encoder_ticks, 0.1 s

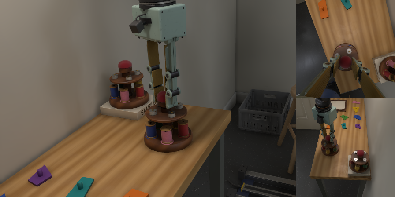R joints 38 56 78 0 46 168, 766 -574 138, 0 0 -100, -43 -90 0, 44. Torso joints 160. Camera 1490 -178 487, -78 -48 -39, -49 87 -9
2480,2687,2936,2048,2568,3955,44,160

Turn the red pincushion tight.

2480,2688,2936,2048,2567,3967,35,160
